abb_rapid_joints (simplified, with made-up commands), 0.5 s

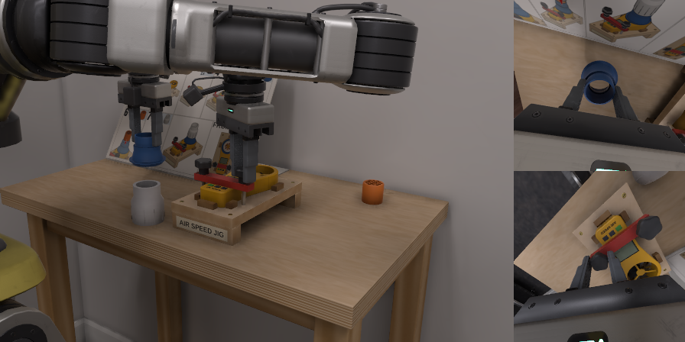R joints 82 57 -88 125 -96 89 -86, 353 -202 107, 0 0 -100, 44 90 0, 30. L joints 89 33 -96 98 -92 84 -114, 447 115 100, 0 0 -100, 0 -100 0, 49. Torso joints 414. Base. Camera -337 -677 369, 80 52 -30, 55 -84 1
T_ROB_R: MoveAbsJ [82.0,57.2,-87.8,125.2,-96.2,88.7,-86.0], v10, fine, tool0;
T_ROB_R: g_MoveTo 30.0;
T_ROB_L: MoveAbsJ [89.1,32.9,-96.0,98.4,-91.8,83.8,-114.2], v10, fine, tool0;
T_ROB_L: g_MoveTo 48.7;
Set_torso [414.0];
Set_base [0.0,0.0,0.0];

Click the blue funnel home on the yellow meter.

T_ROB_R: MoveAbsJ [81.4,57.2,-87.4,125.2,-96.5,88.8,-60.3], v10, fine, tool0;
T_ROB_R: g_MoveTo 0.0;
T_ROB_L: MoveAbsJ [89.0,32.9,-96.1,98.4,-91.9,83.7,-114.2], v10, fine, tool0;
T_ROB_L: g_MoveTo 38.8;
Set_torso [415.1];
